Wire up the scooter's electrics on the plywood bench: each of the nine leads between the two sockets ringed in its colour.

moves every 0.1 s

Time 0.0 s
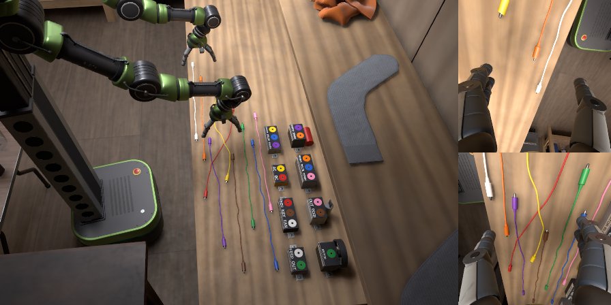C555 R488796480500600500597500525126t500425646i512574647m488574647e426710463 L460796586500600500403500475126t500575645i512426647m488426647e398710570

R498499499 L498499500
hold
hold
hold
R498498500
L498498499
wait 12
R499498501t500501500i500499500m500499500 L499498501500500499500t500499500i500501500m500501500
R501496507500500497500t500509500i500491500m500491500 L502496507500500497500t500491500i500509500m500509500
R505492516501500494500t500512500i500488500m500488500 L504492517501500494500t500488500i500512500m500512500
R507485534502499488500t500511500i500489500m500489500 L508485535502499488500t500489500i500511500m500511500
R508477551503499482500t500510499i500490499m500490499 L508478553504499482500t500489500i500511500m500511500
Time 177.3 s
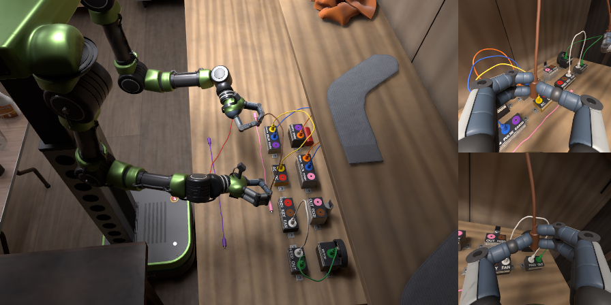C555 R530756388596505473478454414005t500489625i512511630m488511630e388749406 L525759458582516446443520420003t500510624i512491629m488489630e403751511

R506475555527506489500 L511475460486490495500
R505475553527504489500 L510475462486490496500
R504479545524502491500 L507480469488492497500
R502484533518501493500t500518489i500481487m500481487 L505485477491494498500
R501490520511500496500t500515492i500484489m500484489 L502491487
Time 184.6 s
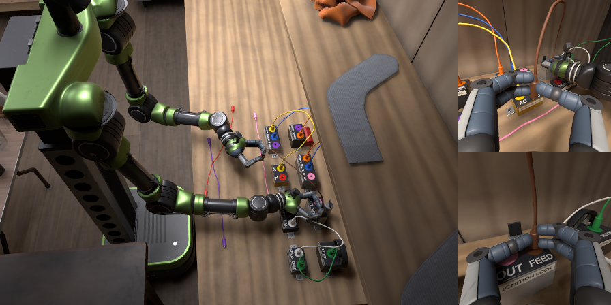C555 R580801393595501468468491406005t500489626i512511630m488511630e437789400 L529791443590502456456507411003t500510624i512491630m488489630e405793509

R496521501500500501500
R496522501t500521483
R497522501
R497522501
hold
hold
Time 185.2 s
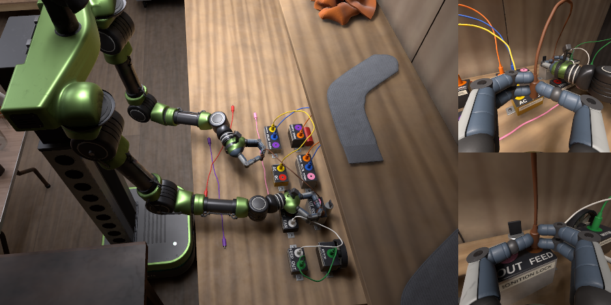C555 R580802393595500468468491406004t500490625i512512630m488511630e437788400 L529790443590502456456507411003t500510624i512491630m488489630e405793509

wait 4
R498514501501500501500
R498507501500500501500
R499503501500500500500
R499499501t500520484i500478486m500479486
R499499501t500515490i500484490m500485490
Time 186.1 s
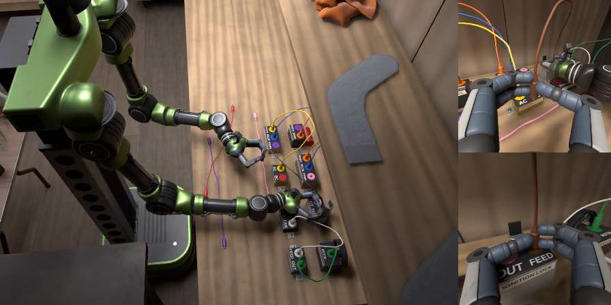C555 R580801393595500468468491406004t500490625i512512630m488511630e436789400 L529791443590502456456506411003t500510624i512491630m488489630e405793509

Rt500502500i500496497m500497497
Rt500493504i500505500m500506500
Rt500491505i500506500m500507500
R499500501t500491504i500505499m500507500
Ri500504500m500504501
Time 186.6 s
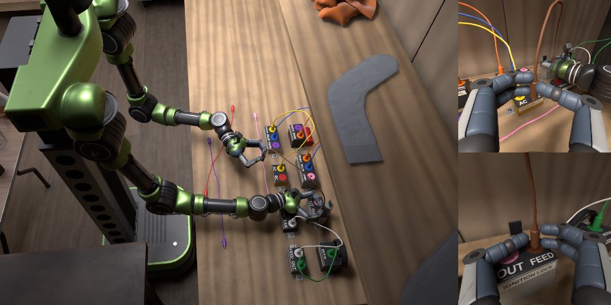C555 R580802393595500468468491406016t500483629i512516631m488516630e436789400 L530791443590502456456506411003t500510624i512491630m488489630e405793509

Rt500499501i500503500m500501501
Rt500501500m500499500
Rm500499500
R499499501
hold
R499498501i500499500
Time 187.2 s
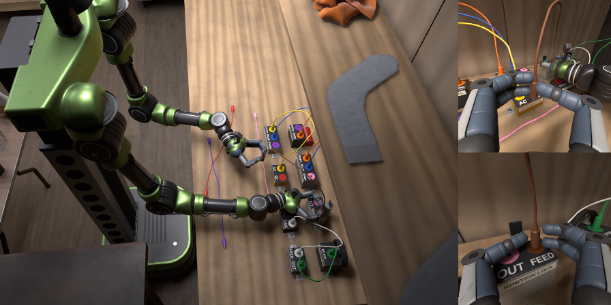C555 R580802394595500468468491406020t500481630i512519631m488518631e436789400 L530791443590502456456507411003t500510624i512491630m488489630e405793509

R497495502
R494493502
R490493504i500499500
R484494505i500499500
R471494509
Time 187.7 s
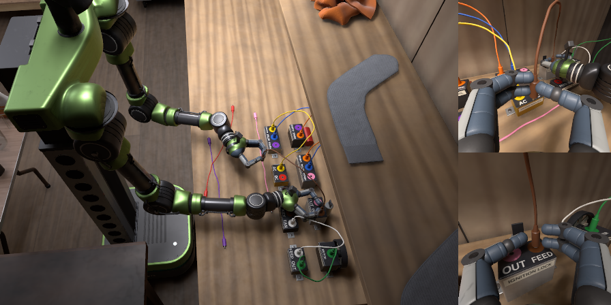C555 R577800395595500468468491406020t500481630i512518630m488518631e434790400 L530791443590502456456507411003t500510624i512491630m488489630e405793509

R459493513
R448491517499500500500
R442490520
R440489520
R440490517t500499500i500501500m500502500 L499499498
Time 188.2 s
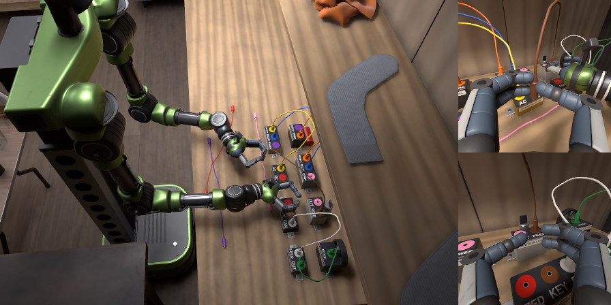C555 R557797401595500468468490406019t500481630i512518630m488517631e415793402 L530791443590502456456507411003t500510624i512491630m488489630e405793509

R447490506501500500500 L500500491500499501500
R456490492501501500500m500501500 L501500481501498501500
R468490472501501501500 L502500468501496502500
R478490456501501502500 L503499457501495502500
R485490444502501502500 L504499450501495502500
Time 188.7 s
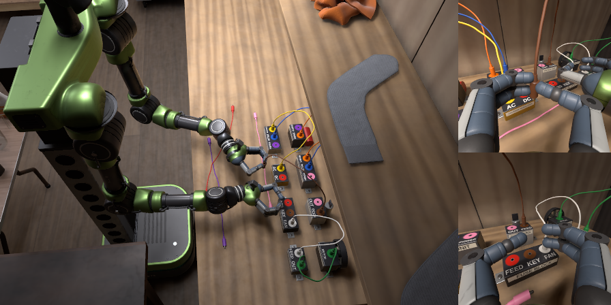C555 R543793394595502467468491406021t500480630i512518630m488518631e399793402 L531791433591504460459507409003t500510624i512491630m488489630e407793507

R488491439 L504499446501495501500
R490491438 L504499445501495500500
R490491438501500500500 L504499445500495499500
R490491439501500499500 L505501446499496499500
R490492443 L508503448499497499500
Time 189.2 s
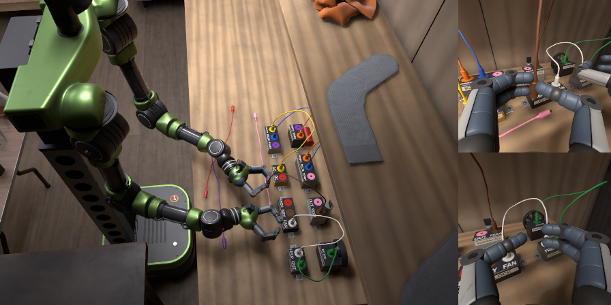C555 R539790370595503468468493406021t500480630i512518630m488518631e400793404 L533791412594504466466507406003t500510624i512491630m488489630e416791499

R492494455501500498500 L517508456
R494495468 L525513464499500499500
R496496482 L534518473
L538521481
L538521486499500500500
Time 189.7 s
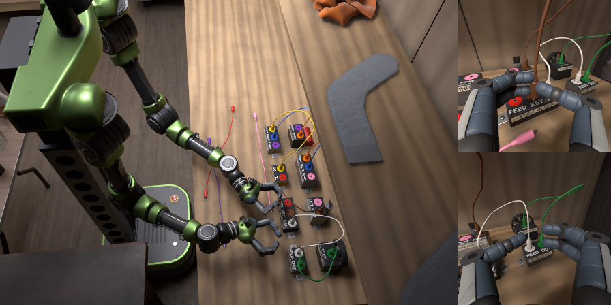C555 R537789360595502468468494405021t500480630i512518630m488518631e404793404 L544797398594503466466506406003t500510624i512491630m488489630e428785488

L534519489499499500500
L526514492499498500500
L517509495
L509504498
L504501500500499500500
